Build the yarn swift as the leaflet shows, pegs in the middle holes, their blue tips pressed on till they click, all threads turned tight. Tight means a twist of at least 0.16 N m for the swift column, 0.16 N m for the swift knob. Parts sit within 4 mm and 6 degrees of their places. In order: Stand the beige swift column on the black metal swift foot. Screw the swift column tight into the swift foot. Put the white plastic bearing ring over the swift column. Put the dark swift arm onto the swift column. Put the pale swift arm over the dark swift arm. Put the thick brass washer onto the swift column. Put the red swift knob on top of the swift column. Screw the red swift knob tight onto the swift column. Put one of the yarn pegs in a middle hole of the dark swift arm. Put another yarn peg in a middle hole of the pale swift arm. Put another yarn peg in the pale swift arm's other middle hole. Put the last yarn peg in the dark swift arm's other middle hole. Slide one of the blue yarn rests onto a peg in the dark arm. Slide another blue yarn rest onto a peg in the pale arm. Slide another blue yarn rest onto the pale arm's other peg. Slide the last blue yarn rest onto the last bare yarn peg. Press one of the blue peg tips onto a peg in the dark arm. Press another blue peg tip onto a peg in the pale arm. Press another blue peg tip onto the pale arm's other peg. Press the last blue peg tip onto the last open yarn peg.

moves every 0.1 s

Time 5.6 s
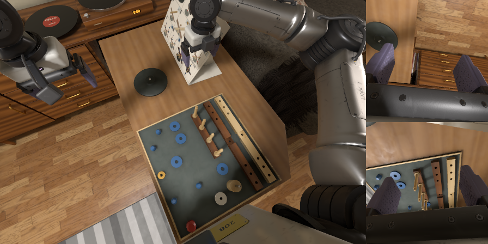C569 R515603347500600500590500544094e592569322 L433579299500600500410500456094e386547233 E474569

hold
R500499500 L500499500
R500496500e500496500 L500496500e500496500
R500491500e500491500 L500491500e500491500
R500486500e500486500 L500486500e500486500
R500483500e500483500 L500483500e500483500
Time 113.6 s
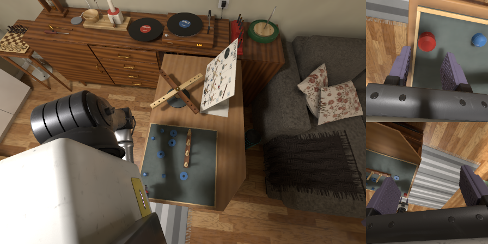C568 R615604222500600500542500409094e588569145 L449713238500600500512500599048e431653317 E566568

L501523500500499500500
L500525500
L500520500e505502497
L500512500
L501505500
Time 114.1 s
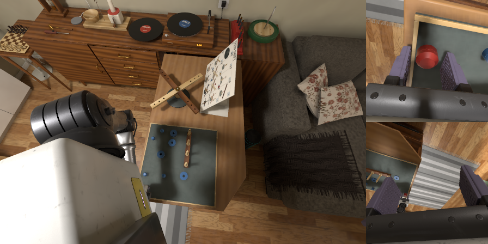C568 R615604222500600500542500409094e588569145 L450724238500600500511500599048e432654315 E566568

hold
L499500500
L500500501500500500460
L500500501500500500460
L500500500500500500460
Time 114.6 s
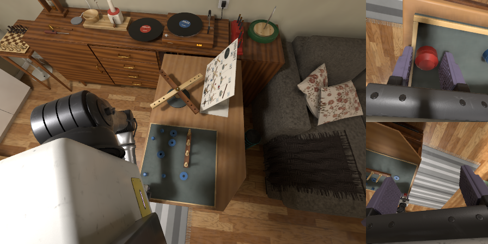C568 R615604222500600500542500409094e588569145 L449724238500600500511500599039e432654315 E566568

L500500500500500500460
L500500500500500500465
hold
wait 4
L500496500
L501490503500499500500
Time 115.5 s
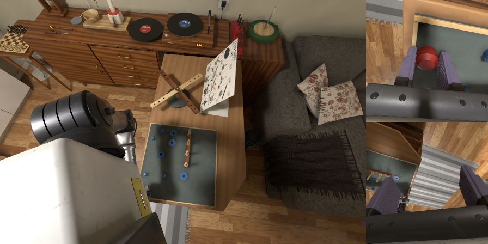C568 R615604222500600500542500409094e588569145 L450724238500600500511500599033e432654315 E566568

L503483511500495500500
L505479521500490500500
L509478534500483500500
L512479544500478500500e489477536
L515483552500474500500
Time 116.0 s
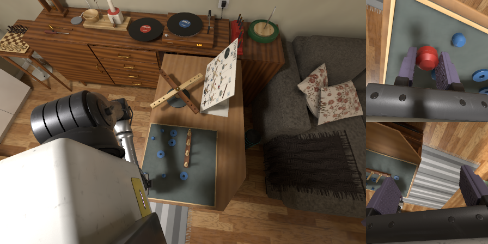C568 R615604222500600500542500409094e588569145 L453713252500600500487500599033e427646327 E566568

L516488556500472500500
L516490558500471500500
L516490558501471500500
L516490558501471500500e494464532
L516491557500472500500
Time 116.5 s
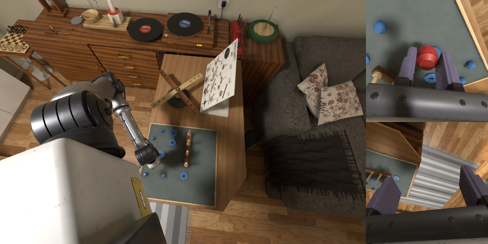C568 R615604222500600500542500409094e588569145 L461707283500600500437500578033e421628346 E566568

L517491558500472499500
L516491558500471499500
L515491558500471500500
L516490558500472500500
L516490558501472500500
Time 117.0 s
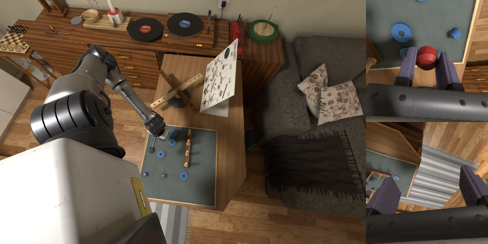C568 R615604222500600500542500409094e588569145 L470702315500600500406500534033e418609358 E566568

L516491557501471500500
L516491557500471500500
L516490558500472500500
L516490558500472500500
L516491558500471500500
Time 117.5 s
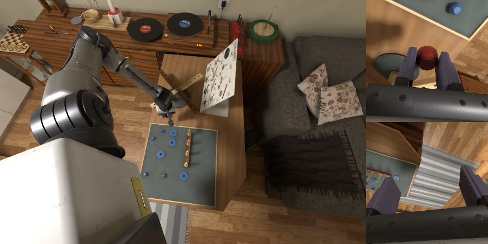C568 R615604222500600500542500409094e588569145 L478697347500600500402500480033e419597364 E566568

L516491558501471499500
L516491558501472499500
L516492558500472500500e509500503
L516494556500472500500e512506502
L515496551501474500500e514510501
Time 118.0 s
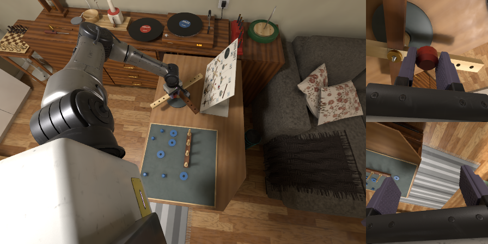C568 R615604222500600500542500409094e588569145 L487692378500600500426500432033e423596365 E566568

L512499543501478500500
L508500531500485500500
L505501519500491500500
L502501509501496501500
hold
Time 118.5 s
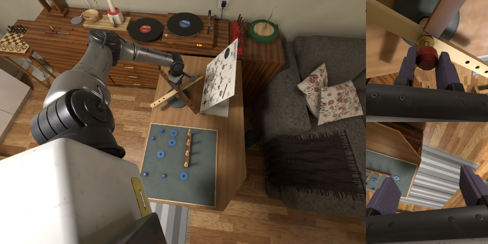C568 R615604222500600500542500409094e588569145 L491692393500600500446500416033e428601365 E566568

L500500500500500500500
hold
hold
hold
L500505500
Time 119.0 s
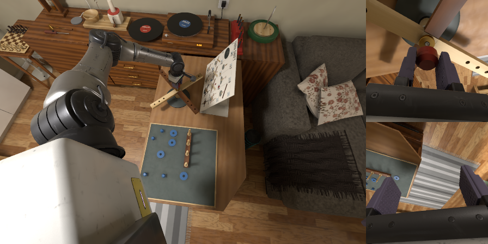C568 R615604222500600500542500409094e588569145 L491692393500600500446500416033e428601365 E566568

L500511500
L500513499
L500512499
L500509501
L500507500
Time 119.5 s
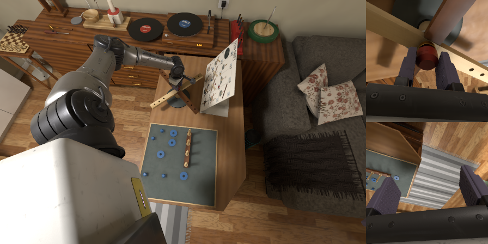C568 R615604222500600500542500409094e588569145 L491698393500600500446500416033e430605364 E566568

hold
L500501500
hold
hold
L500500500501523500500
L500500500501547500500
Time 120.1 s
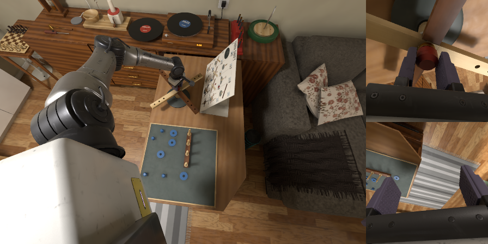C568 R615604222500600500542500409094e588569145 L491699393500600500428500431033e431605364 E566568

L500500500500557500500
L500500500500557500500
L500500500500557500500
L500500500500558500500
L500500500500558500500
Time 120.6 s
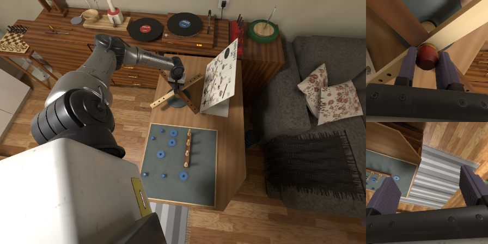C568 R615604222500600500542500409094e588569145 L491699393500600500405500531033e431604364 E566568

L500500500500557500500e502496502
L500500500500557500500
L500500500500558500500
L499500500500557500500
L499500500500557500500
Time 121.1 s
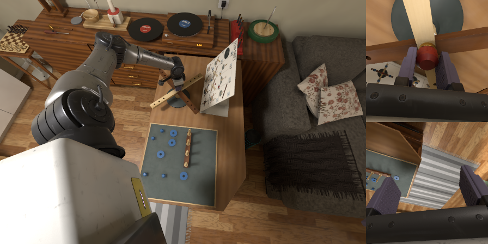C568 R615604222500600500542500409094e588569145 L491699393501600500481500598033e432603365 E566568

L499500500500558500500
L499500500500558500500
L499500501501557500500
L499500501500557500500e503496502
L499500501500558500500
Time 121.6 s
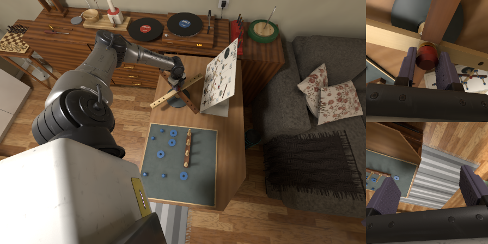C568 R615604222500600500542500409094e588569145 L491699393500600499578500563033e432602365 E566568

L499500501501558500500
L499500501501557500500
L500500501500557500500
L500500501500558500500
L500500501500558500500
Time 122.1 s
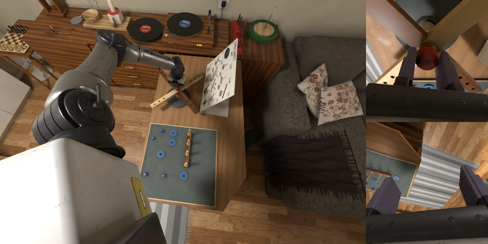C568 R615604222500600500542500409094e588569145 L491699393500600499592500460033e433602366 E566568

L500500501500557500500
L500500501500553500510
L500500501500534500500
hold
L500500501500502499500
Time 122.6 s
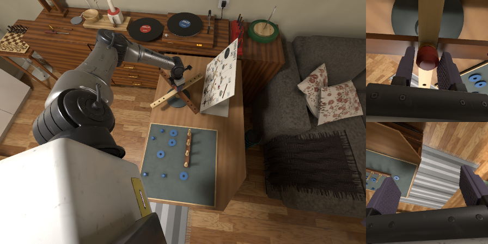C568 R615604222500600500542500409094e588569145 L491699393499600500552500414042e433602366 E566568

hold
hold
hold
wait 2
L500500500500477500500
L500500500500454500500e501499501
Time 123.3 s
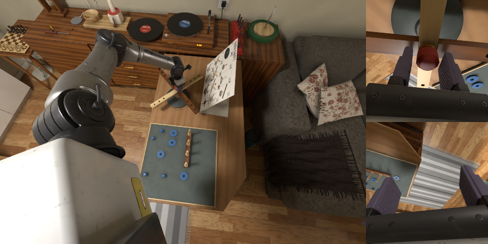C568 R615604222500600500542500409094e588569145 L491699393500600500562500422043e433602366 E566568

L500500499500446500500
L500500500500446500500
L499501500500445501500
L500500500500445500500
L501500500500445500500
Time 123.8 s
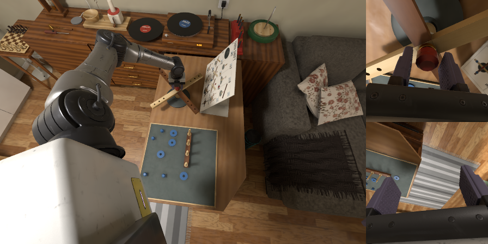C568 R615604222500600500542500409094e588569145 L491699393500600500599500513043e433602366 E566568

L500500500500445500500
L500500499500446500500
L500500500500446500500e500499500
L500500500500445500500
L500500501500445500500
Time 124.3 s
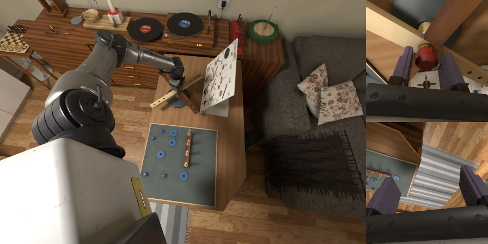C568 R615604222500600500542500409094e588569145 L491699393500600500541500591043e432602365 E566568

L500500500500445500500
L499500500500446500500
L500500500500446499500
L500500500500445499500
L500500499500445500500
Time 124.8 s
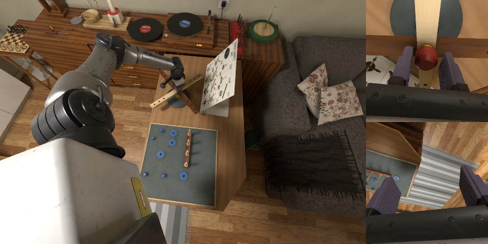C568 R615604222500600500542500409094e588569145 L491699393501600501442500582043e431604365 E566568

L500500500499446500500e501500500
L500500500500446500500
L500500501500445500500
L501501499500445500500
L500500499500445500500
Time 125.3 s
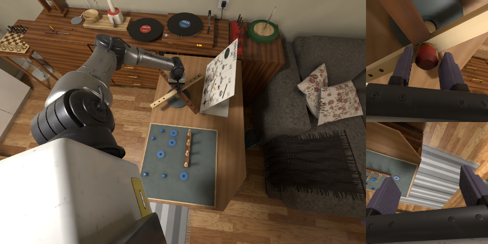C568 R615604222500600500542500409094e588569145 L491699393500600501400500493043e431605364 E566568

L500499500500445500500
L500500501500445500500
L500500500500446500500e500501500
L500500499500446500500
L500499501500445500500
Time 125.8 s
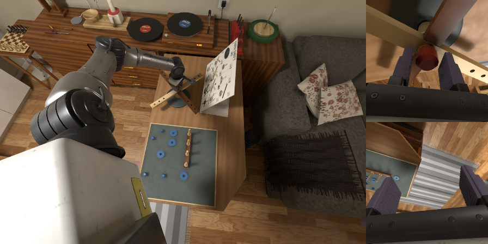C568 R615604222500600500542500409094e588569145 L491699393499600500454500411043e431606364 E566568

L500500500500449500460
L500501500500468500460
L500501500500489500460
L500500500
hold
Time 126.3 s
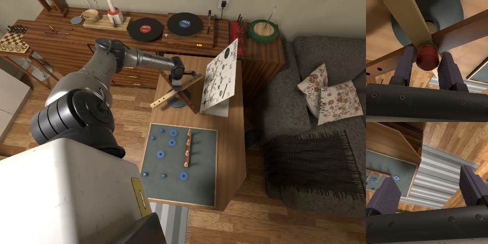C568 R615604222500600500542500409094e588569145 L491699393499600500502500400036e430607363 E566568

L500500500500500500464
hold
hold
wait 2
L500500500501523500500
L500500500501545500500
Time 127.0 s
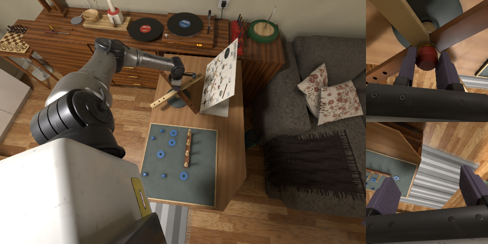C568 R615604222500600500542500409094e588569145 L491699393499600500478500402033e430607363 E566568

L500500501500554500500
L500500501500555500500
L500500501500555500500e502494503
L500500500500554500500
L500500500500554500500
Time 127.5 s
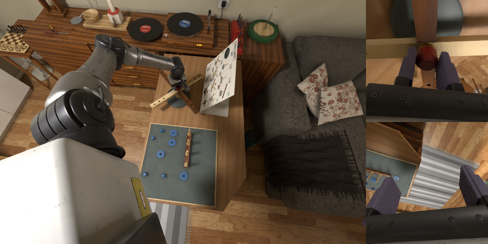C568 R615604222500600500542500409094e588569145 L491699393500600501406500467033e431605364 E566568

L500500500500554500500
L500500500500555500500
L500500500500555500500
L500500500500555500500
L500500500500554500500
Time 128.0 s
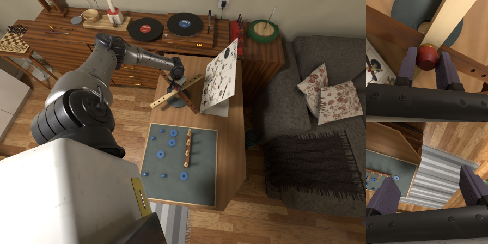C568 R615604222500600500542500409094e588569145 L491699393500600501423500564033e431604364 E566568

L500500500500555500500
L500500500500555500500
L500500500500554500500e503496502
L500500500500555500500
L500500500500555500500
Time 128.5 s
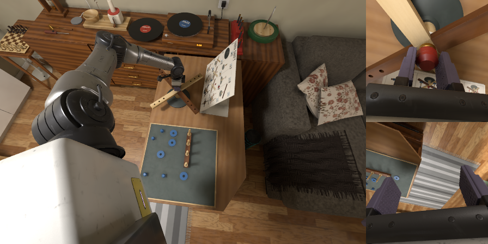C568 R615604222500600500542500409094e588569145 L491699393501600500515500599033e432603365 E566568

L500500500500555500500
L500500500500555500500
L500500500500555500500
L500500500500555500500
L500500500500554500500
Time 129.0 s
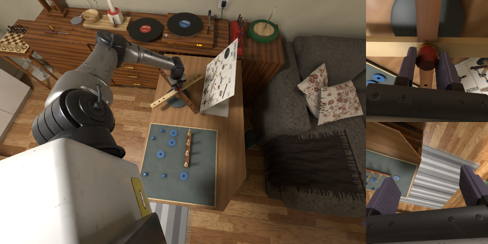C568 R615604222500600500542500409094e588569145 L491699393500600499592500538033e433603365 E566568

L500500501501554500500
L500500501501555500500
L500500500500555500500e502496502
L500500501500555500500
L500500501500555500500
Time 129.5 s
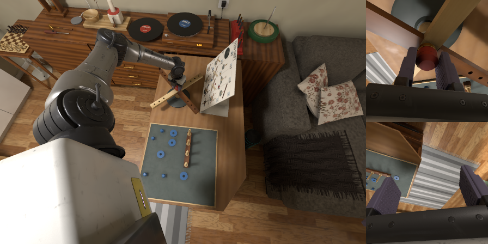C568 R615604222500600500542500409094e588569145 L491699393500600500580500440033e434601366 E566568

L500500500500551500510
L500500500500531500500
L500500500500511500500
hold
hold
hold
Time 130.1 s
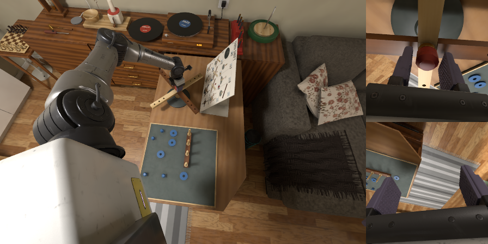C568 R615604222500600500542500409094e588569145 L491699393499600500552500415043e434601366 E566568

L500500500500477500500
L500500500500454500500
L500500500500446500500
L500500500500446500500
L500500500500445500500
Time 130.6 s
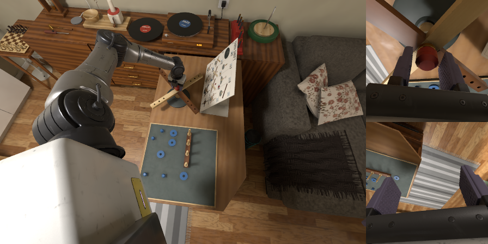C568 R615604222500600500542500409094e588569145 L491699393500600499596500472043e433602366 E566568

L500500500500445500500e500499500
L500500500500445500500
L500500501500445500500
L499500500500446500500
L500500500500446500500
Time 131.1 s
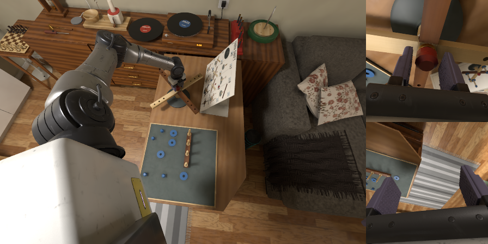C568 R615604222500600500542500409094e588569145 L491699393500600500573500568043e433602365 E566568

L500500500500445500500
L500500500500445500500
L500500499500445500500
L500500500500445500500e500500500
L500500500500445500500
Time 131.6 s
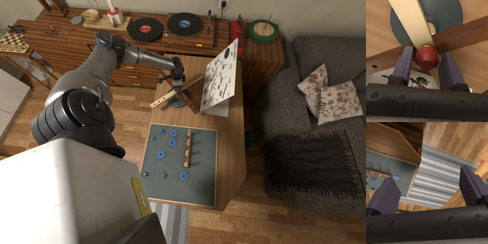C568 R615604222500600500542500409094e588569145 L491699393500600500479500598043e432603365 E566568

L500500501500446500500
L500500499500446500500
L500500499500445500500
L500500500500445499500
L500500501500445499500e500500500
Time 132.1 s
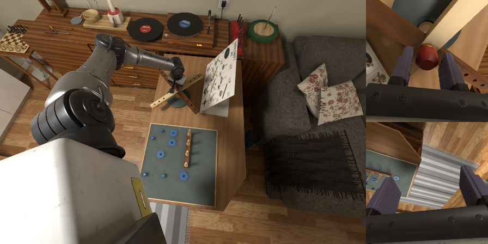C568 R615604222500600500542500409094e588569145 L491699393500600501405500533043e431605364 E566568

L500500500500446500500
L501500500500446500500
L500501499499445500500
L500500500500445500500
L500500501500445500500
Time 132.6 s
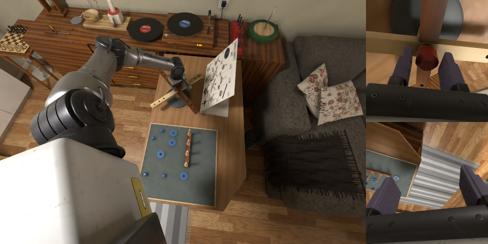C568 R615604222500600500542500409094e588569145 L491699393500600500423500436043e431606364 E566568

L500500500500446500500
L500500500500445500500e499500500
L500500500500449500460
L500499500500468500460
L499500499500489500460
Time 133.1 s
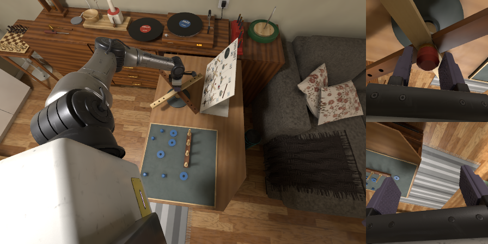C568 R615603222500600500542500409094e588569145 L491699393499600500501500400043e431607363 E566568

hold
L500500501500500500465
hold
hold
hold
L500500500501523500500
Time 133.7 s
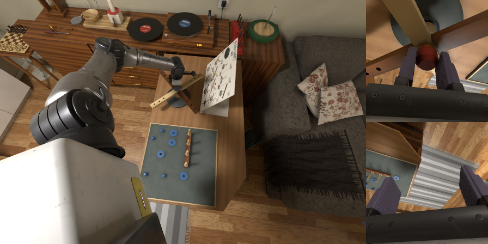C568 R615603222500600500542500409094e588569145 L491699393499600499503500400033e430607363 E566568

L500500501501546500500
L500500501500554500500
L500500500500555500500
L500500500500555500500
L500500500500554500500
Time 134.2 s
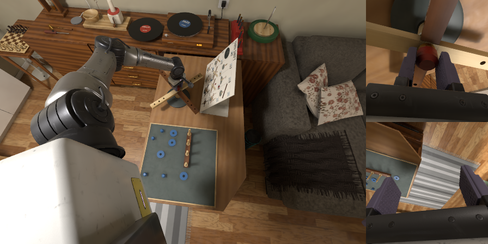C568 R615604222500600500542500409094e588569145 L491699393500600500420500440033e431606364 E566568

L500500500500555500500e502495502
L500500500500555500500
L500500500500555500500
L500500500500555500500
L500500500500555500500
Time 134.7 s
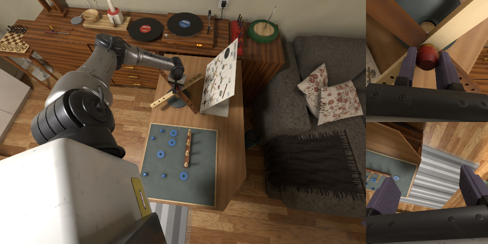C568 R615604222500600500542500409094e588569145 L491699393500600500407500537033e432604364 E566568

L500500500500555500500
L500500500500555500500
L500500500500554500500
L500500500500555500500
L499500500500555500500e502495502
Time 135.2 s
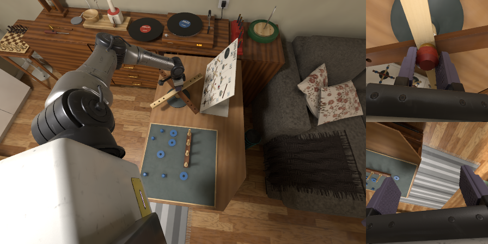C568 R615604222500600500542500409094e588569145 L491699393500600500484500599033e432604365 E566568

L499500500500554500500
L499500500500555500500
L499500500500555500500
L500500501500555500500
L500500501500555500500
